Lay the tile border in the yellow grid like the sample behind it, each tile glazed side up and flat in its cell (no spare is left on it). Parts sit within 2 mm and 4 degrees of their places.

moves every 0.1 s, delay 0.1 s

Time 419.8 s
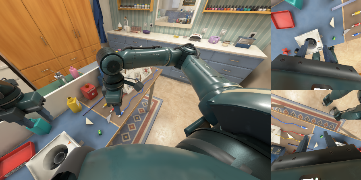C544 R481586313500600500502500400053e549542343 L408586295499600499590501544050e373526229

B500487526
B501480538
B501475548
B501471556
B501468562
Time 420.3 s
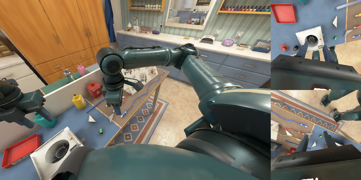C544 R482586313500600500502500400053e549542343 L408586295499600499590501544050e373526229

B502466564
B502467564
B501469561
B501471556
B501475548
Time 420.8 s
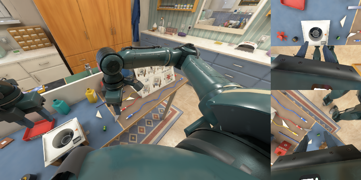C544 R481586313500600500502500400053e549542343 L408586295499600499590501544050e373526229

B501480539
B500486527
B500493514
hold
hold
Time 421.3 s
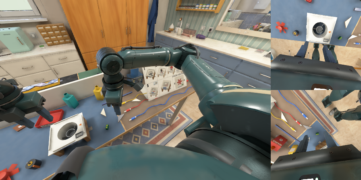C544 R481586313500600500502500400053e549542343 L408586295499600499590501544050e373526229

hold
hold
hold
R504500512500512500500
R508500524500524500500
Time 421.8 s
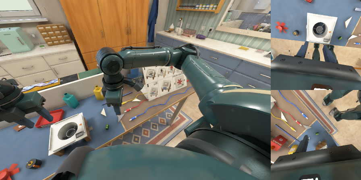C544 R482586313500600500500500400053e549542343 L408586295499600499590501544050e373526229

R511500534500533500500
R513500539500540500500
R514500541500542500500
R514500542501542500500e520497497
R513501542501543499500e516496497
